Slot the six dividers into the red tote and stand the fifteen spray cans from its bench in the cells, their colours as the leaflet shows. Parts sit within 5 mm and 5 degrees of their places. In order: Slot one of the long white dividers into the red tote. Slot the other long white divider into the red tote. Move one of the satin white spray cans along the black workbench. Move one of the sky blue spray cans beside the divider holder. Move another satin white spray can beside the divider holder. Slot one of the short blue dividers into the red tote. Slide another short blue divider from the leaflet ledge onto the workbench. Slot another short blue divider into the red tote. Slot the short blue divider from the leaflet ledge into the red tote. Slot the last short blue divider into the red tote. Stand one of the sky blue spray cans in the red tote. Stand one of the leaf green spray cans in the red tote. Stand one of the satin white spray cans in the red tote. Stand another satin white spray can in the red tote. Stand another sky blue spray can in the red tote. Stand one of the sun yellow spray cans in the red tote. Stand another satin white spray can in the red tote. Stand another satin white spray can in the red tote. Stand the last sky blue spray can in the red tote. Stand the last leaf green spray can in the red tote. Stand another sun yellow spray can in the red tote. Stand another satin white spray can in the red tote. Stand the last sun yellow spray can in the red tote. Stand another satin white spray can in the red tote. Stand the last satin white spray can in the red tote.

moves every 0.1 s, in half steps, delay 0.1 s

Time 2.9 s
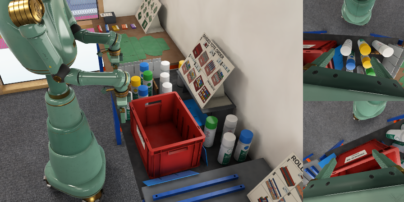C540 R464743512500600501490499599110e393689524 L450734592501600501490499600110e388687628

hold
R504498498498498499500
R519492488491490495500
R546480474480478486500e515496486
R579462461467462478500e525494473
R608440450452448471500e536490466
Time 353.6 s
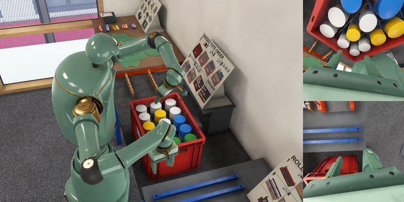C540 R512746429500600499411499455068e448706396 L512737534469592525438501421066e506679588

done
